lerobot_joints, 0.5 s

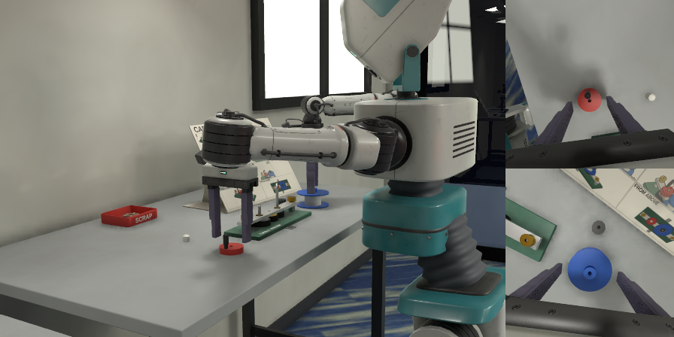R joints 106 51 -101 100 -80 90 23, 469 -258 63, 0 0 -100, 43 -91 0, 124. L joints 103 65 -98 121 -83 90 -32, 383 275 42, 0 -1 -100, 100 5 0, 76. Torso joints 289. Base. Camera -409 1271 394, 58 -80 -15, -81 -59 -2
{"right_j1.pos": 106.3, "right_j2.pos": 50.7, "right_j3.pos": -101.1, "right_j4.pos": 99.7, "right_j5.pos": -79.5, "right_j6.pos": 89.9, "right_j7.pos": 22.8, "right_grip.pos": 97, "left_j1.pos": 102.9, "left_j2.pos": 64.8, "left_j3.pos": -97.6, "left_j4.pos": 120.8, "left_j5.pos": -83.2, "left_j6.pos": 90.4, "left_j7.pos": -31.7, "left_grip.pos": 59, "t1.pos": 289.3, "forward.pos": 0.0, "left.pos": 0.0, "turn_left.pos": 0.0}

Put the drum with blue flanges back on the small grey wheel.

{"right_j1.pos": 105.1, "right_j2.pos": 51.0, "right_j3.pos": -101.5, "right_j4.pos": 100.3, "right_j5.pos": -80.6, "right_j6.pos": 88.6, "right_j7.pos": 23.2, "right_grip.pos": 97, "left_j1.pos": 102.1, "left_j2.pos": 65.1, "left_j3.pos": -98.1, "left_j4.pos": 121.1, "left_j5.pos": -84.2, "left_j6.pos": 89.6, "left_j7.pos": -29.5, "left_grip.pos": 59, "t1.pos": 289.3, "forward.pos": 0.0, "left.pos": 0.0, "turn_left.pos": 0.0}
